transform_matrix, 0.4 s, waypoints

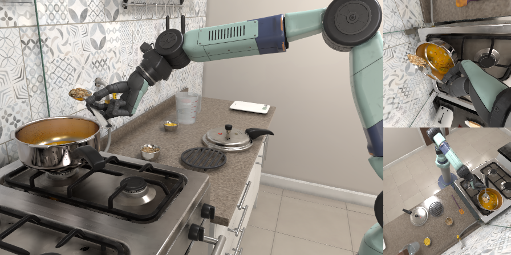R 496 530 342, 0 99 -10, 20 -10 -97, 0, tips 15 41 124, 23 53 125, 6 54 125, -10 43 56, -22 42 51. Camera -273 633 573, 84 -41 -36, -42 -91 4
matrix: 0.979 0.204 -0.003 0.496 0.024 -0.099 0.995 0.530 0.203 -0.974 -0.101 0.342; gripper: 0.000; thumb: 0.015 0.041 0.124; index: 0.023 0.053 0.125; middle: 0.006 0.054 0.125; ring: -0.010 0.043 0.056; little: -0.022 0.042 0.051

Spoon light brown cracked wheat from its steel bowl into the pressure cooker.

matrix: 0.976 -0.215 -0.020 0.447 0.033 0.054 0.998 0.601 -0.213 -0.975 0.060 0.376; thumb: 0.016 0.054 0.119; index: 0.021 0.043 0.121; middle: 0.006 0.050 0.123; ring: -0.010 0.042 0.056
